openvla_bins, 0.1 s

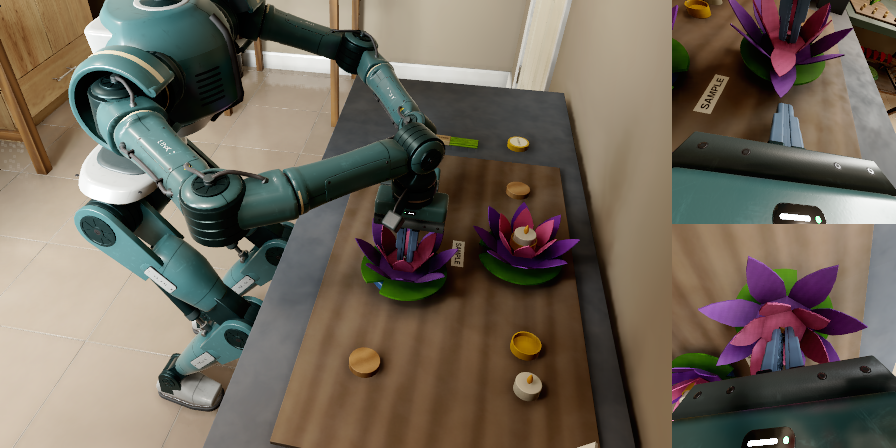R 118 49 956, -1 76 65, -97 -15 17, 5. L 129 4 1072, -17 93 -32, -98 -12 16, 0. Base. Camera 1472, -1 -76 -65

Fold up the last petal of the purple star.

128 128 128 128 128 128 0 127 127 118 128 128 128 0 128 128 128
